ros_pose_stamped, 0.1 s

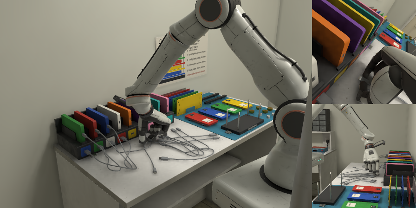R 652 100 -3, 14 6 -99, 35 -94 -1, 2, tips 24 49 154, 26 82 156, 9 64 89, -14 61 80, -31 59 72. Base. Camera -317 684 572, 79 -51 -34, -55 -84 -2
pose: {position: {x: 0.6523, y: 0.1002, z: -0.0030}, orientation: {x: -0.981, y: -0.177, z: -0.073, w: 0.019}}
gripper: {position: 0.0021}
thumb: {thumb_x: 0.0238, thumb_y: 0.0495, thumb_z: 0.1541}
index: {index_x: 0.0258, index_y: 0.0815, index_z: 0.1564}
middle: {middle_x: 0.0090, middle_y: 0.0642, middle_z: 0.0890}
ring: {ring_x: -0.0142, ring_y: 0.0610, ring_z: 0.0796}
little: {little_x: -0.0310, little_y: 0.0591, little_z: 0.0721}
base: {forward: 0.0000, left: 0.0000, turn_left: 0.000}

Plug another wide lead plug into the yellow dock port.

pose: {position: {x: 0.6522, y: 0.1001, z: -0.0038}, orientation: {x: -0.981, y: -0.178, z: -0.073, w: 0.019}}
gripper: {position: 0.0005}
thumb: {thumb_x: 0.0248, thumb_y: 0.0520, thumb_z: 0.1526}
index: {index_x: 0.0263, index_y: 0.0800, index_z: 0.1549}
middle: {middle_x: 0.0090, middle_y: 0.0632, middle_z: 0.0935}
ring: {ring_x: -0.0142, ring_y: 0.0609, ring_z: 0.0821}
little: {little_x: -0.0305, little_y: 0.0586, little_z: 0.0736}
